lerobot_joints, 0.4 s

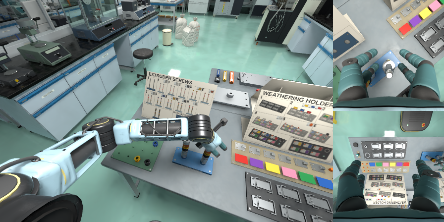R joints 17 112 2 108 -63 101 107, 359 -427 432, 0 0 -100, 0 100 0, 112, tips 19 -66 131, 19 66 131, -19 66 131, -19 -66 131. L joints 54 19 -73 104 38 -75 129, 477 -63 179, 41 -33 -85, -63 -78 0, 45, tips 19 31 131, 19 -31 131, -19 -30 131, -19 31 131. Torso joints 773. Base. Head 19 46. Camera 129 24 687, 66 23 -72, 32 -95 0
{"right_j1.pos": 16.7, "right_j2.pos": 112.4, "right_j3.pos": 1.9, "right_j4.pos": 107.5, "right_j5.pos": -63.1, "right_j6.pos": 101.1, "right_j7.pos": 107.2, "right_grip.pos": 100, "right_thumb_x.pos": 18.6, "right_thumb_y.pos": -65.9, "right_thumb_z.pos": 131.2, "right_index_x.pos": 18.6, "right_index_y.pos": 65.7, "right_index_z.pos": 131.2, "right_middle_x.pos": -18.6, "right_middle_y.pos": 65.7, "right_middle_z.pos": 131.2, "right_ring_x.pos": -18.6, "right_ring_y.pos": -65.7, "right_ring_z.pos": 131.2, "left_j1.pos": 54.2, "left_j2.pos": 19.2, "left_j3.pos": -72.9, "left_j4.pos": 104.5, "left_j5.pos": 38.2, "left_j6.pos": -75.4, "left_j7.pos": 128.6, "left_grip.pos": 41, "left_thumb_x.pos": 18.6, "left_thumb_y.pos": 30.7, "left_thumb_z.pos": 130.9, "left_index_x.pos": 18.6, "left_index_y.pos": -31.0, "left_index_z.pos": 131.3, "left_middle_x.pos": -18.6, "left_middle_y.pos": -30.2, "left_middle_z.pos": 130.8, "left_ring_x.pos": -18.6, "left_ring_y.pos": 30.7, "left_ring_z.pos": 131.4, "t1.pos": 773.3, "forward.pos": 0.0, "left.pos": 0.0, "turn_left.pos": 0.0, "pan.pos": 18.8, "tilt.pos": 45.9}

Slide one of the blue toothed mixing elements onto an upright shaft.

{"right_j1.pos": 16.9, "right_j2.pos": 112.4, "right_j3.pos": 1.9, "right_j4.pos": 107.7, "right_j5.pos": -63.1, "right_j6.pos": 101.2, "right_j7.pos": 107.3, "right_grip.pos": 100, "right_thumb_x.pos": 18.6, "right_thumb_y.pos": -65.8, "right_thumb_z.pos": 131.2, "right_index_x.pos": 18.6, "right_index_y.pos": 65.7, "right_index_z.pos": 131.2, "right_middle_x.pos": -18.6, "right_middle_y.pos": 65.7, "right_middle_z.pos": 131.2, "right_ring_x.pos": -18.6, "right_ring_y.pos": -65.7, "right_ring_z.pos": 131.2, "left_j1.pos": 52.4, "left_j2.pos": 27.4, "left_j3.pos": -70.6, "left_j4.pos": 120.8, "left_j5.pos": 37.8, "left_j6.pos": -82.6, "left_j7.pos": 134.5, "left_grip.pos": 23, "left_thumb_x.pos": 18.6, "left_thumb_y.pos": 20.3, "left_thumb_z.pos": 129.2, "left_index_x.pos": 18.6, "left_index_y.pos": -16.2, "left_index_z.pos": 127.6, "left_middle_x.pos": -18.6, "left_middle_y.pos": -15.6, "left_middle_z.pos": 127.6, "left_ring_x.pos": -18.6, "left_ring_y.pos": 15.5, "left_ring_z.pos": 127.9, "t1.pos": 773.3, "forward.pos": 0.0, "left.pos": 0.0, "turn_left.pos": 0.0, "pan.pos": 18.8, "tilt.pos": 45.9}
